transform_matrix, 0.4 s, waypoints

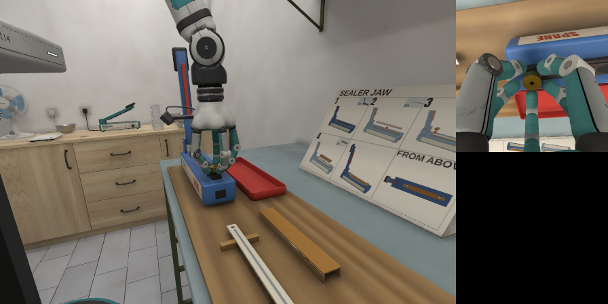R 555 -118 102, 0 0 -100, 81 58 0, 33, tips 0 -25 147, 23 -8 147, 14 20 147, -15 20 146, -23 -8 147. Camera 473 -615 266, 22 94 -25, 97 -24 -4
matrix: -0.580 0.815 -0.003 0.555 0.815 0.580 -0.003 -0.118 -0.001 -0.005 -1.000 0.102; gripper: 0.033; thumb: 0.000 -0.025 0.147; index: 0.023 -0.008 0.147; middle: 0.014 0.020 0.147; ring: -0.015 0.020 0.146; little: -0.023 -0.008 0.147

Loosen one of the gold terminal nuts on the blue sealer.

matrix: 0.241 0.970 -0.007 0.555 0.970 -0.241 -0.001 -0.117 -0.002 -0.007 -1.000 0.101; gripper: 0.034; thumb: 0.000 -0.024 0.147; index: 0.024 -0.008 0.146; middle: 0.015 0.020 0.146; little: -0.023 -0.008 0.146
